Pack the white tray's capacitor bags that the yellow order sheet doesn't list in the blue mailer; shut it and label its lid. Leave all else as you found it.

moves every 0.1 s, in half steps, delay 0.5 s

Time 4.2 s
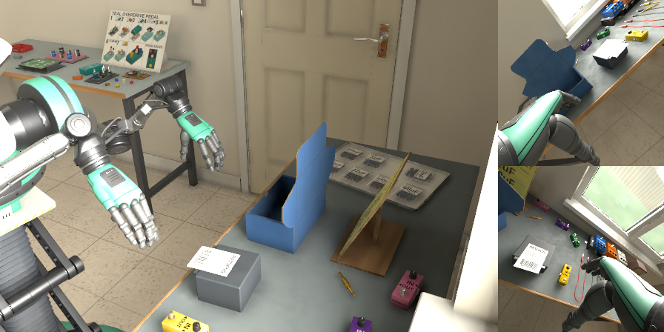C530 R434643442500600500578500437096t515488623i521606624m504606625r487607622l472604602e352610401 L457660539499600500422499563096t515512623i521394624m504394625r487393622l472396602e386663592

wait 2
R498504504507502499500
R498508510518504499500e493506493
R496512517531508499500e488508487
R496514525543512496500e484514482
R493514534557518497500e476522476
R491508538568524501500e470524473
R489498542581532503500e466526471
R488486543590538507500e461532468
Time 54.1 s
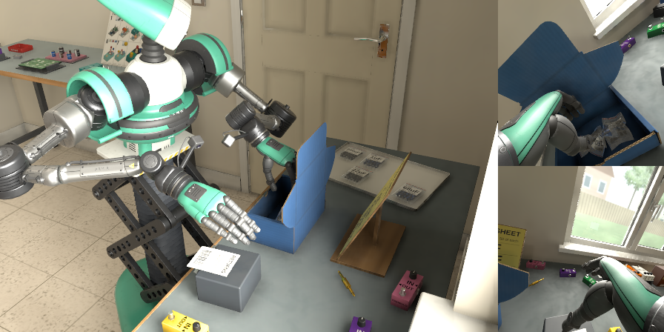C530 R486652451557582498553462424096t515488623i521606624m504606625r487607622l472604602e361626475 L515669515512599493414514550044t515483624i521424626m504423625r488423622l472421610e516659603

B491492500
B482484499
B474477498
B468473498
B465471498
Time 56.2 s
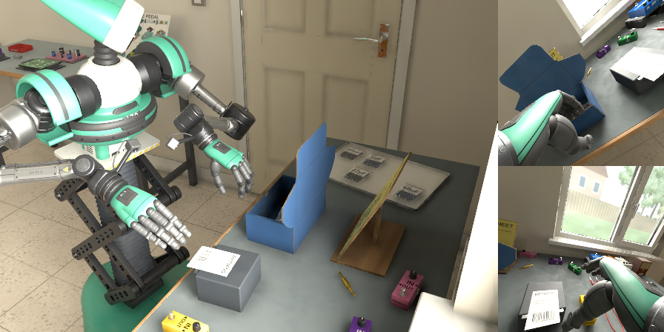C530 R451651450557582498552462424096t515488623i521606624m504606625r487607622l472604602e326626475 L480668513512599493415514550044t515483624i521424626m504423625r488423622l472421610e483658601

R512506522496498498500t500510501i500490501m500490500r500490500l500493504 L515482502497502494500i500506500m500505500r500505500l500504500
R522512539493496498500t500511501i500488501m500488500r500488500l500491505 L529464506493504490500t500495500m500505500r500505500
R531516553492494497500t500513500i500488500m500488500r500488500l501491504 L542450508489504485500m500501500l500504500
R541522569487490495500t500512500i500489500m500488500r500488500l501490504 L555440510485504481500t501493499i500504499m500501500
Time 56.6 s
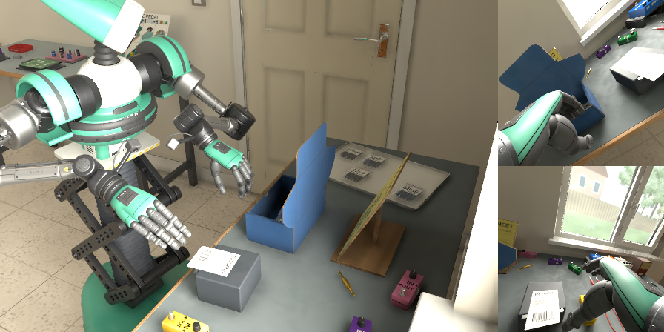C530 R452652450557582498552462424096t515488623i521606624m504606625r487607622l472604602e326626475 L480668513512599493415514550044t515483624i521424626m504423625r488423622l472421610e483658602

R544524579485490495500t500512500i500489500m500488500r500488500l501491502 L560432510486506478500t501500500i500501500
R545526583485490495500t500505500i500499500m500499500r500494500l500494501 L565428512484506477500t500495499i500503499m500502499
R547526582485490495500t501517499i500493500m500497500r500495500l500494500 L565426512484506477500t499502500i500498500m500501500e526470541
R547526582486490494500t500503500i500496500m500496500r500497500l500497500 L566428510484508477500e525470542
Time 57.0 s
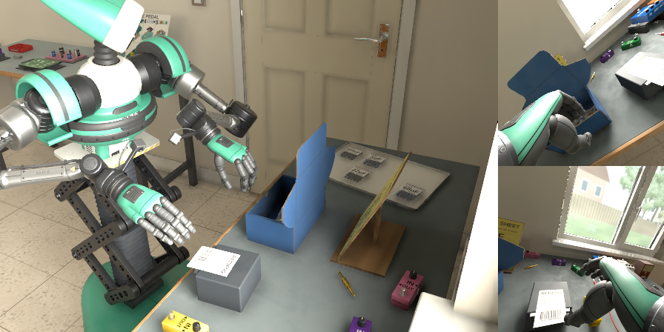C530 R456654457558581496554458427078t515500624i521593626m504594625r488594622l472595607e329630474 L487662513519597488417522551034t515478624i521430626m504428625r488429622l472425610e486656604

R545524583486490494500t500509500i500494500m500495500e556552508 L565428509483508475500t500503501e521474541
R545526583485490495500t501521495i500487498m500490498l500499500e557552513 L561432504483506475500e515480538
R547524582483488494500t500497500i500500499m500498500e558552520 L558434499483506475500
R547528582486488494500i500503500e558552526 L550446493483508478500
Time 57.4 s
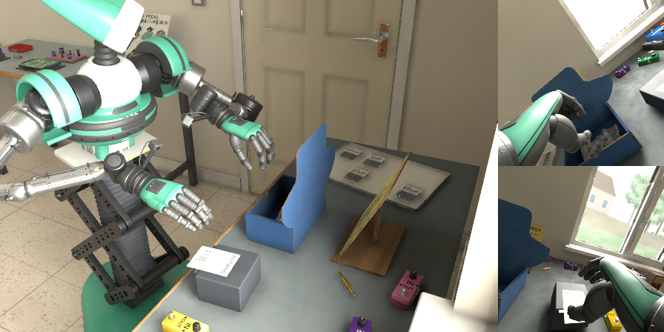C530 R466659474561578491558448437059t515512624i521585626m504587625r488584622l473585609e339641474 L500647515534591476425541551028t515474624i521432625m504430625r488429622l472427610e491651612

R547528582486490494500e558550528 L542458489484508479500
R547526582485490495500e558546531 L529470490488506487500
R544524581485490495500e556540533 L516482494492504491500
R539522573487490495500 L507492496
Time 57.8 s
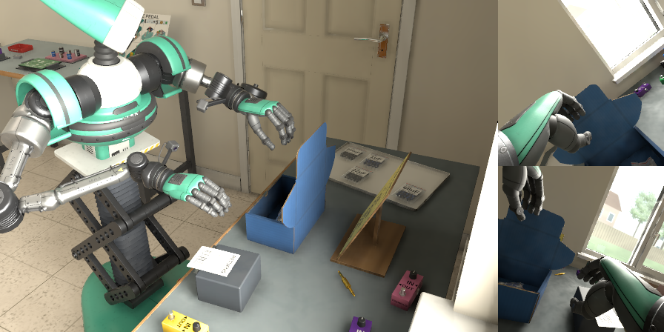C530 R476664491566574488560439448032t516529622i521573624m504577624r488581622l473583609e351652476 L514632515547580464436560549032t515477624i521430625m504430625r488429622l472427610e495646619

R534520561490492495500 L501498499
R525514545492494497500
R516508529494496497500
R506502513
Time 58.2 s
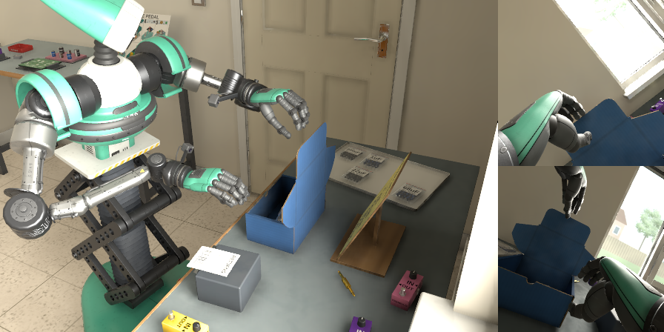C530 R486670508569570485561432459051t515514624i521580625m504580625r488581622l473583609e364662483 L521625513554571455445570546032t515477624i521430625m504430625r488429622l472427610e495645622

hold
R500500500
hold
hold
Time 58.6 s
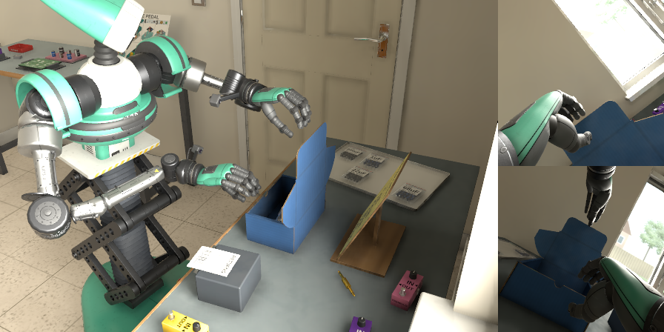C530 R492673518572568484560428467051t515514624i521580625m504580625r488581622l473583609e370667488 L521625513554571454446571546032t515477625i521430625m504430625r488429622l472427610e495645622

R507506499 L506498497
R513512499 L510498493
R520522498 L522498488
R523532498e515504508 L531498483
R520538498 L534500480
R516538499 L531506483
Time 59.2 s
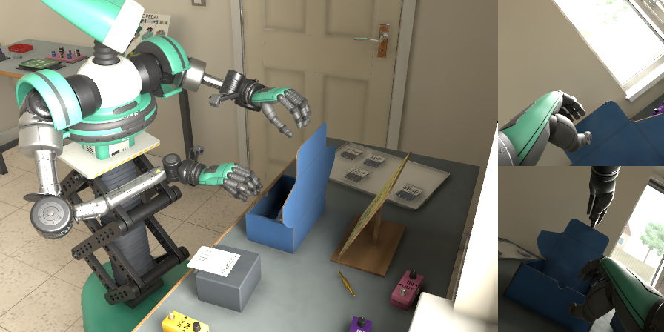C530 R492673519572567484560427467051t515514624i521580625m504580625r488581622l473583609e371667489 L521625513554571454446571546032t515477625i521430625m504430625r488429622l472427610e495645622

R504532502 L523512487
R497526503 L515518492
R493516504 L506522497
R493508504 L500522500
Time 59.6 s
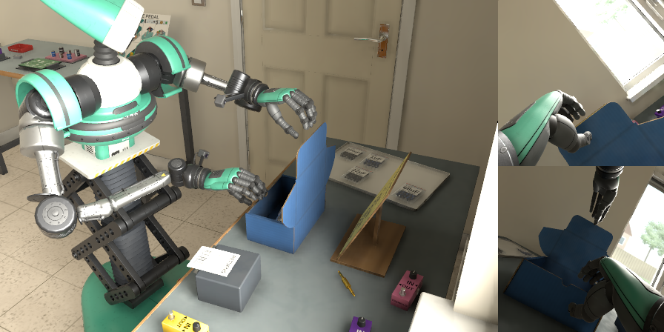C530 R497679518572567484560428467051t515514624i521580625m504580625r488581622l473583609e374668491 L526624510554571455446570546032t515477625i521430625m504430625r488429622l472427610e496644620

R493504504 L500516500
Lt500497500i500502500m500502500r500503500l500503500
L500504500t500494500i500504500m500505500r500505500l500505500
R497500500 Li500504500r500505500l500505500
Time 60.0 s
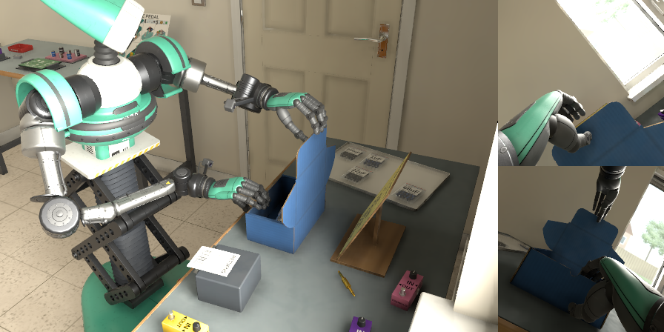C530 R498685519572567484560427467051t515514624i521580625m504580625r488581622l473583609e373670493 L531627507554571455446570546032t515477625i521430625m504430625r488429622l472427610e495645619

L500502500t500495500i500504500m500505500r500505500l501506500
R500500500500500500500l499498500 L499500501t500495500i500504500m500505500r500505500l501506500
R500500500 Li500504500m500505500r500505500l500506500
L496500501499500499500t500495500i500504500m500505500r500505500l500506500
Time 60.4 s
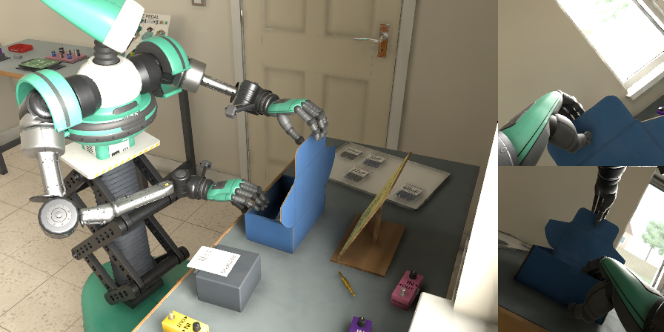C530 R497686519572567484560427467051t515514624i521581625m504580625r488581622l473584609e372671493 L531630507554571454446571546030t515476625i521431625m504430625r488430622l472429610e494646620

Rl500498501 L493500504t500495500i500504500m500505500r500505500l500506500
L490502507499500499500t500495500i500504500m500505500r500505500l500506500
Ri500499500 L488502508t500501500i500499500m500505500r500505500l500501499
L487502506497498497500t500501499i500499500m500505500r500505500
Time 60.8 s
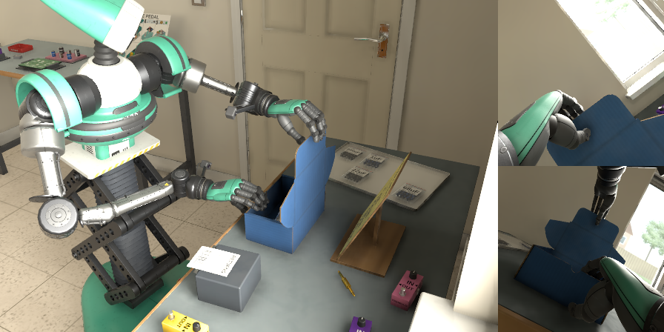C530 R497686519572567484561427467052t515514624i521581625m504580625r488581622l473583609e372671493 L531631507554571454446571546017t515469625i521436625m504437625r488437622l473436610e494647620

L485502508m500505500r500505500
L485504508497500497500t500494499i500502500m500500499r500502500
L484502509t501486496i500507498m500501498e501500513
L484502509497500497500t502479493i499510496m500503497
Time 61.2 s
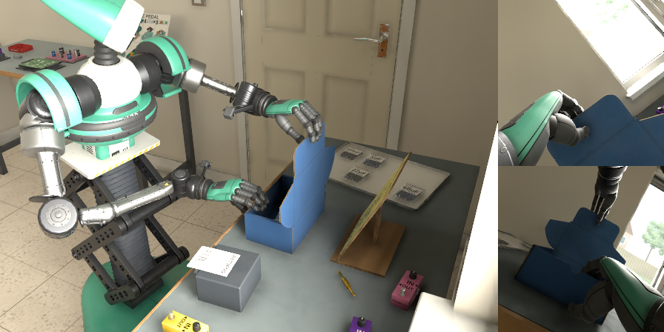C530 R496686519572567484561427467052t515514624i521581625m504580625r488581622l472584609e372671493 L529631508555570454447572545009t515466625i521439626m504443625r488443622l472442610e494647621

L482504510496500493500t502480492i499511496m500505497l501501500
Rl500498500 L478510512493500490500i499509497
L475514514489500488500t501484494m501506498
L474518516488500487500m501506497
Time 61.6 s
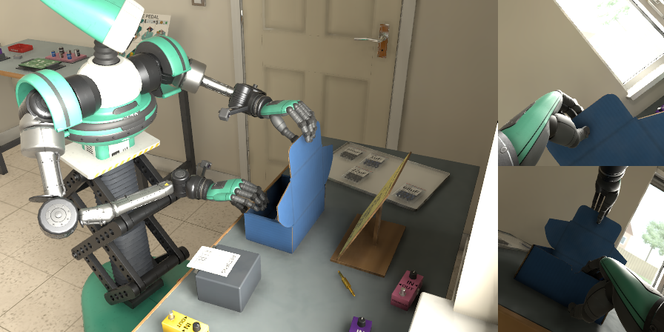C530 R496686519572567484561427467051t515514624i521580625m504580625r488581622l472583609e372671492 L526632510556568453448573544007t515465624i521439625m504447625r488447622l472441609e494649623

L474520516488500487500r500501499
L477522513489500488500m500507497r500504498
Ri500501500 L482526510492500491500
L488530508496500493500
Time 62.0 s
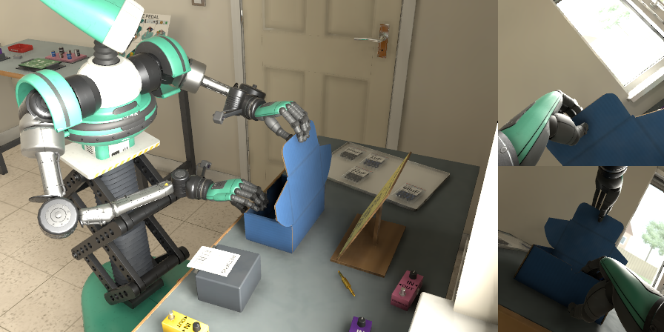C530 R496686519572567484561427467051t515514624i521580625m504580625r488581622l473583609e372671493 L522633512560563450452578541000t515460623i520442624m504446624r488447622l473441609e492652627

Rl499498500 L491532505497500494500t501487495i500509497m501509496r501504498
L494536503496500496500e491512511
Ri500499500 L497540500496500498500e492510510
L503544497499500499500t500492497i500507498m500508496r501504499
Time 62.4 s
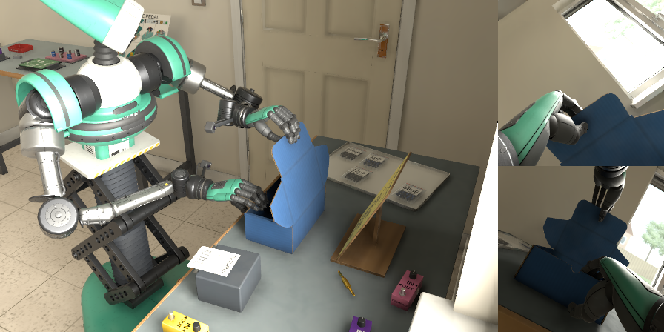C530 R496686519572567484561427467051t515514624i521580625m504580625r488581622l473583609e372671492 L517635515565553445459585534000t515458623i520442624m504446625r487447622l473441609e489656631

L506546495t500498499i500503499m500503498r500502499
L509548495t500502501i500500499m500501500r500501500l500499500
Rl501499500 L509544495t500503501i500500499m500500499r500500499
L507536496500498503500t499503501i500499500m500499500r500498500l500498500
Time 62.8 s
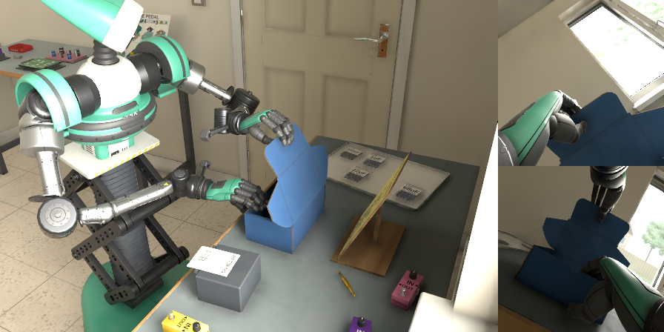C530 R496686519572567484561427467052t515514624i521581625m504580625r488581622l472582609e372671493 L514639517567547443464588531000t516455622i521442625m505445626r487446622l473441609e488658634

L507534496t500502500i500498501m500498500r500497500l500498500
Rl500499501 L509532498t499507500i500493501m500493500r500493500l499494500
L510530496t499517501i500488501m500487500r501490499l500489500
L510528496t499522501i500488500m500487500r500485500l500489500
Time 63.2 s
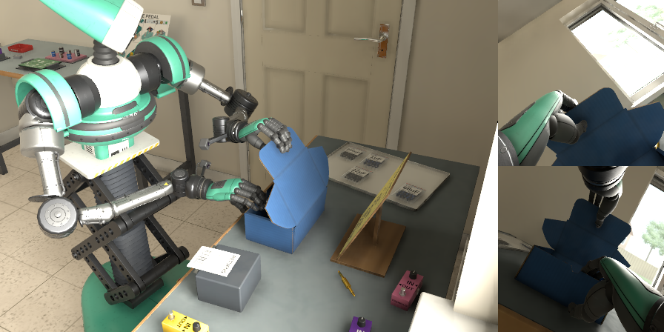C530 R496686519572567484561427467051t515514624i521580625m504580625r488581622l472582609e372671492 L513645517568546443465589530000t516456622i521440624m505443626r487445622l473440609e486660636

L510530493t500515501i500493500r500490500l501488499
L512528492t500506501i500499500r500493500l501490499
Ri500499500 L510524493r500498500
Rl499499500 L509518495
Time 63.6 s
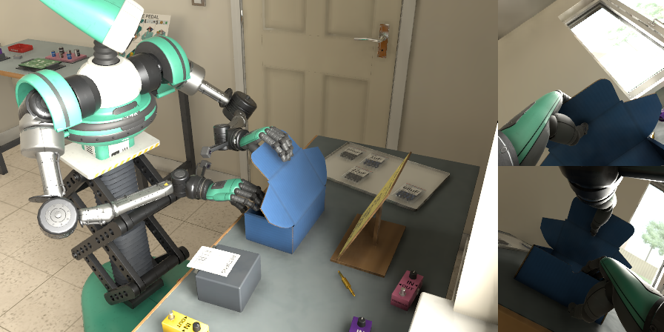C530 R496686519572567484560427467051t515514624i521580625m504580625r488581622l473583609e372671492 L514650517568547443465588530010t516462623i521436625m505439626r487440622l472436609e485662636

Ri500497500 L507512496t500499500
Ri500496500l500501500
hold
Ri500495500 Ll501501500
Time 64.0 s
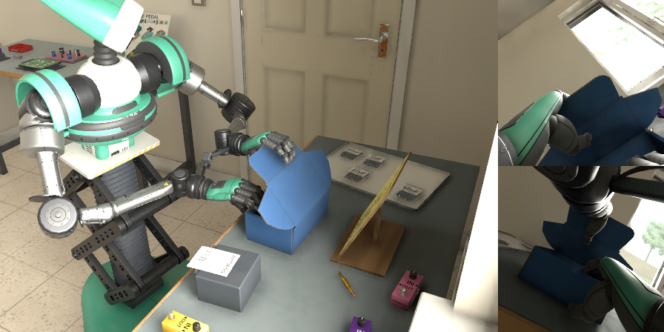C530 R496686519572567484561427467053t515514624i521583625m504580625r488581622l473582610e372671492 L515654517568547444464588530037t515480624i521427625m505428626r487428622l473421608e484663636

Ll501502501
Ri500494500 Ll501503501
Lt500499500i500502500m499503500r500502500l500502501
Ri500494500 L507508496t500495500i500505500m499506500r500505500l499500500
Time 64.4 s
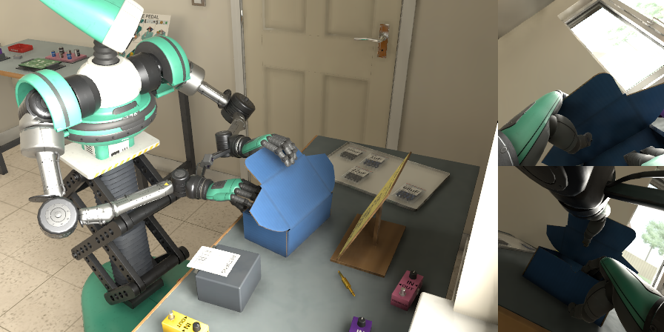C530 R496686519572567484560427467053t515514624i521583625m504580625r488581622l472583610e372671493 L515655517568547443465589530036t515479624i521428625m505428626r487427622l473419608e484663636

Ri500494500 L506506497i500505500r500505500
Ri500493500 L504502496500502500500t500496500i500505500m500506500r500505500
L503496497500504500500t500496500i500505500m500506500r500505500
L501492499499504501500t500496500i500505500m500506500r500505500
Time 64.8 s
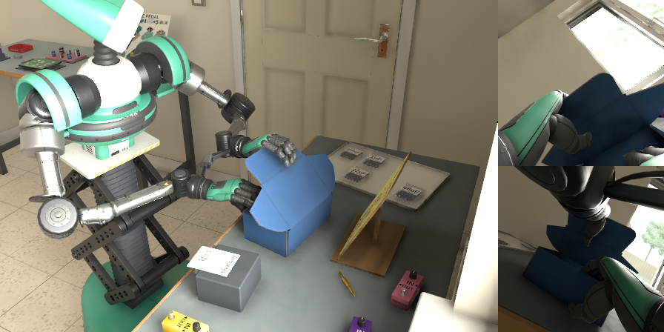C530 R496686519572567484560427467052t515514624i521582625m504580625r488581622l473583610e372671493 L515655517568547443465589530036t515479624i521428625m505428626r487427622l474421609e483663636

L500490500499504501500t500496500i500506500m500506499r500505500e508488506
L501490499499504501500t500496500i500506500m500506499r500506500
L501490499500504500500t500496500i500506500m500506500r500506500
Ri500494499 L501490499t500496500i500506500m500505500r500506500
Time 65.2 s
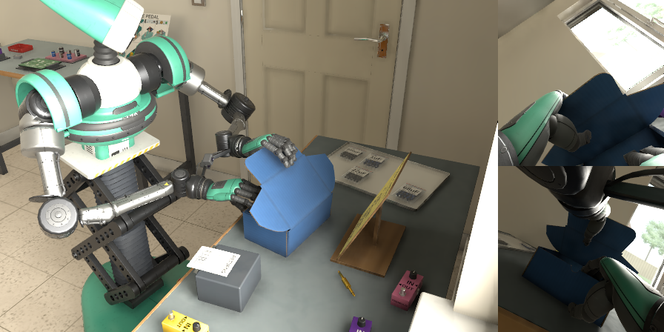C530 R496686519572567484560427467052t515514624i521581625m504580625r488581622l473583610e372671493 L515654517567547443465589531024t515474624i521434626m504435626r487433622l472421609e484663637

L503492497t500496500i500506500m500505500r500506500
L504494496497500500500t500501500i500506500m500504500r500506500
Ri500497500 L507496496t500494498i500503498m500501499r500507500l500501500
L507496496t501486495i499506496m501502498
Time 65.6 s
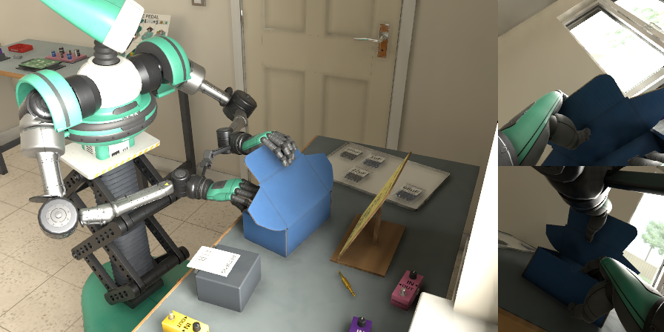C530 R497686519572567484560427467051t515514624i521580626m504580625r488581622l473583610e372671493 L514652516565547441466588532012t515469624i521441626m504443625r487440622l472421609e485661638

L506494495499500499500t502478492i499508495m501503497l500502500
Ri499497500 L507494493497500497500l500502500
L509492492494500497500m500503499r501504498l500503500
L512490489493500495500i500507497
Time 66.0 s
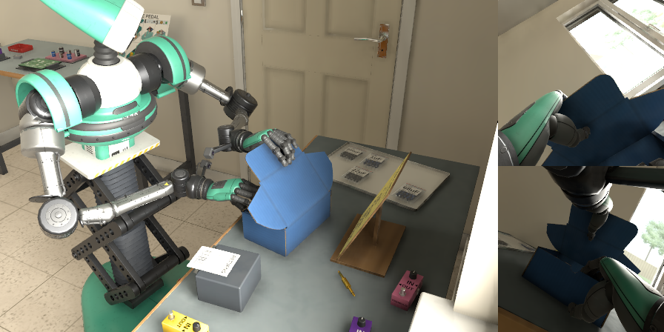C530 R496686519572567484560427467051t515514624i521578625m504580625r488581622l473583610e372671493 L515651516565547440466589532005t515468625i521447626m504448625r487447622l472421609e486660637

Ri500497500 L518488487492500494500
L521488484493500493500r501504498l500502500
Ri500497500 L521488484490500492500
L521490484490500492500i499508497
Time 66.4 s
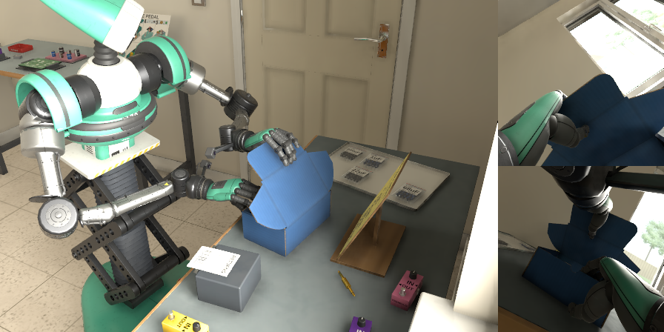C530 R496686519572567484560427467051t515514624i521579625m504580625r488581622l473583610e372671493 L516650515566546440467589531000t516464623i520450624m505450624r487450622l472423609e486660636

Ri500497500 L521492484490500492500m500504498r501505498
L521492481490500492500
L521492481492500494500
L519494485493500493500
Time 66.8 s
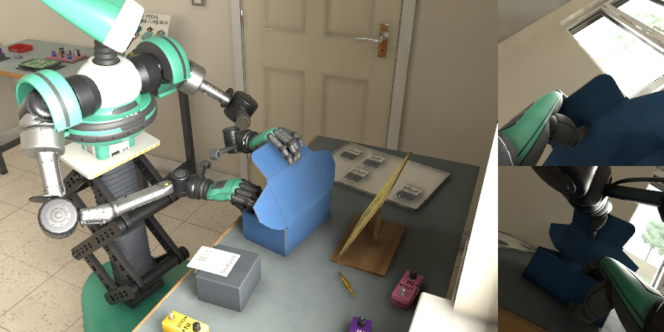C530 R496686519572567484560427467051t515514624i521580625m504580625r488581622l473583610e372671493 L520647512567541438471591528000t516464623i521449624m504450624r487450622l472425609e486661633

L516496488493500493500t501486496i500507497m501504498e502498485
L513496491493498495500t501491497i500504498m501502498r501505497
L510496493494498497500t500494498i500501499m500500499r500503498l500501500
hold
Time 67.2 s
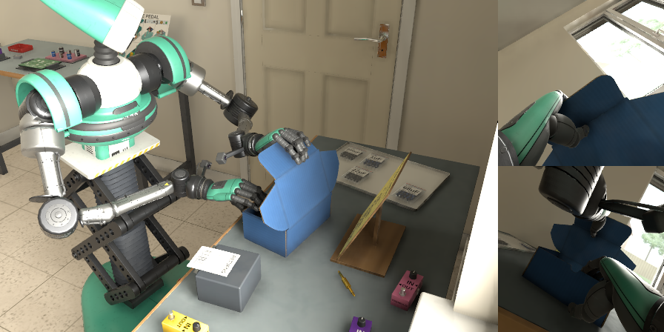C530 R497686519572567484560427467052t515514624i521581625m504580625r488581622l473583610e372671493 L524646508569535436475594524001t515465624i520449625m504449625r487449623l472425609e486662630

Ri501495500 L503500497t501490497i500503499m500502499
Lt501488497i500504499r501503499l500501500
Lt501487497i500505499
Ri500494500 Lt501486496m500503499r501504498l500502500
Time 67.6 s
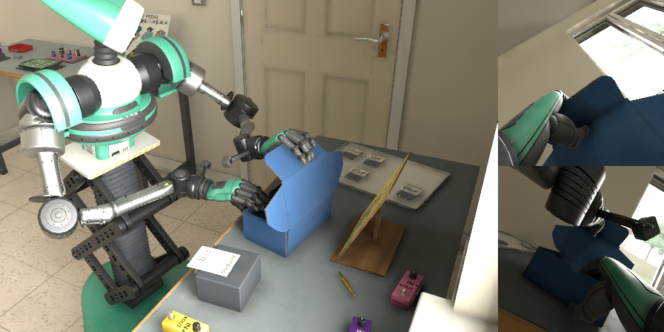C530 R497686519572567484560427467052t515514624i521581625m504580625r488581622l473583610e372671493 L527644506570531435477595521003t515466624i521448624m504449625r487450623l472425609e486661627

Lt501489497i500502499m500500499r501501499
L499502501500500500500t500497499i500494500m500494501r500494499l500504500
L496502504501500501500t500504500i500488501m500488501r499488499
L493502507504500504500t500505500i500488500m500489501r500490500l500504500
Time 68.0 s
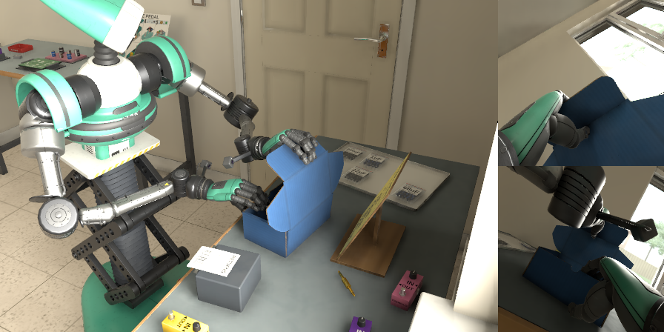C530 R497686519572567484560427467052t515514624i522581625m504580625r488581622l473583610e372671493 L528644505570530435478595521003t515466624i521448625m504448624r487449623l472426609e486661627

L491500508505500506500t500506500i500492500r500492500l500504500
Ri499494500 L490500509507500507500t500505501i500497500m500497500r501495500l501504500
L487494509508504509500l501504500
L482486510509506510500t499502501
Ri500493500 L480476513509508510500
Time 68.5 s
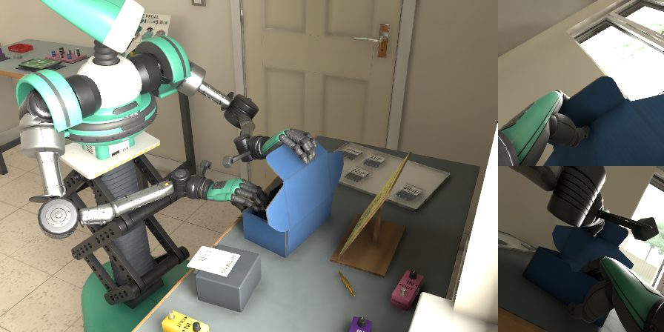C530 R497686519572567484560427467052t515514624i521581625m504580625r488581622l473583610e372671493 L527644506569532435477595522011t515467624i521441625m504440625r487442622l472430609e486661628

L475466514511510512500t500498499
Ri500495500 L475464514511512512500t500497499l500499500
Ri500497500 L475468514511512512500l500498500
Ri500498500 L482476510510508508500t500498500
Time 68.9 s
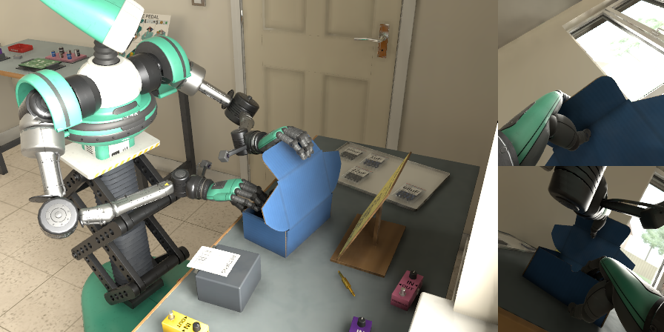C530 R497686519572567484560427467052t515514624i521580626m504580625r488581622l473583610e372671493 L524644508566540437472592528023t515473625i521436625m504436625r487435622l472434609e488659631

Ri500499500 L490484507507506505500
L494492503
Ri500499500
Ri500499499
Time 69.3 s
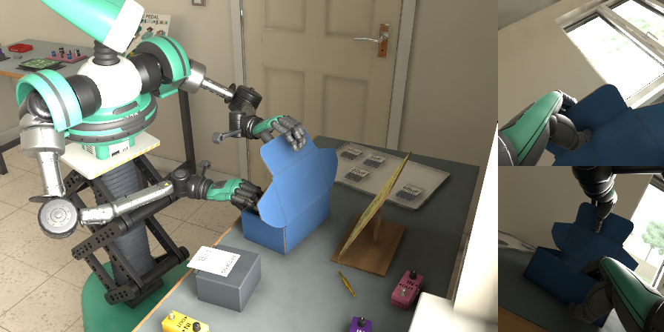C530 R496686519572567484560427467050t515514624i521577626m504580625r488581622l473583610e372671493 L519638511558550435467587537022t515472624i521436625m504436625r488435622l473435609e491652635

Ri500500499
Lt500498500i500502500m500502500r500502500l500501500
L499500501t500494500i500505500m500505500r500505500l500504500
L497498503m500505500r500505500
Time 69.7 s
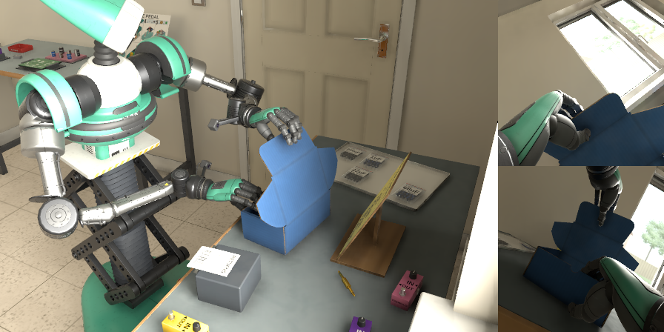C530 R496686519572567484560427467050t515514624i521578626m504580625r488581622l473583610e372671493 L517635512554554436465584542021t515471625i521436625m504436625r488435622l473433609e492650636

Ri500500501 L496496504t500495500i500505500m500505500r500505500l500504500
L494494505t500495500i500505500m500505500r500506500l500504500
Ri500501501 L493494504t500495500i500505500m500505500r500505500l500504500
L493496504t500494500i500506500m500505500r500506500l500504500
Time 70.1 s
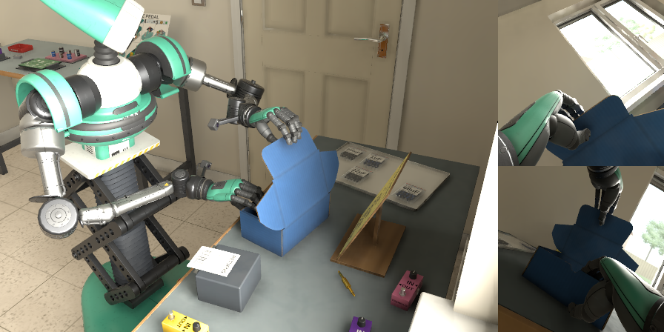C530 R496686519572567484560428467051t515514624i521579625m504580625r488581622l473583610e372671493 L517635512554554436465584542019t515470625i521437625m504437625r488436622l473434609e492650636

L494496505t500494500i500506500m500505500r500506500l500504500
Lt501492497i500504498m500502499r500505500l500507500
Ri500499499 Lt502481492i499509495m500503497
L499498501t504471486i499514493m500505496
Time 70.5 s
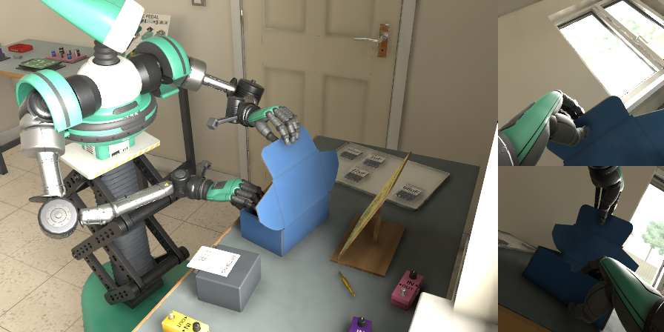C530 R496686519572567484560427467051t515514624i521580626m504580625r488581622l473583610e372671493 L516634513554554436465584542006t515464625i521443626m504443626r487443622l472439609e492650637

Lr501505498l501501500
Li499515493m501506497r501506497l501502499
Lt502474488
L500500500e501494501
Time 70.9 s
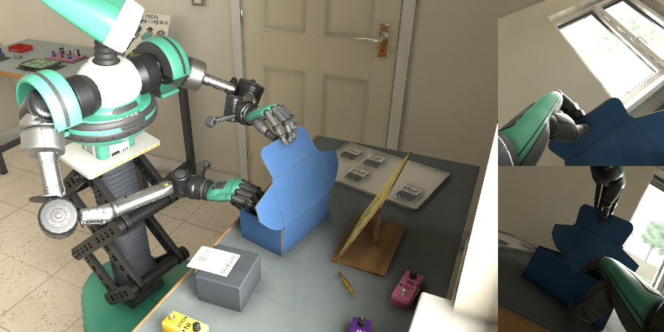C530 R496686519572567484560427467052t515514624i521581626m504580625r488581622l473583610e372671493 L515634514554554436465584542000t515462625i521446626m504447625r487449622l472446609e492650638

L501504499497500500500l500501500
L501506499496500498500
L500510497494500497500
Ri500500501 L501510499496500496500
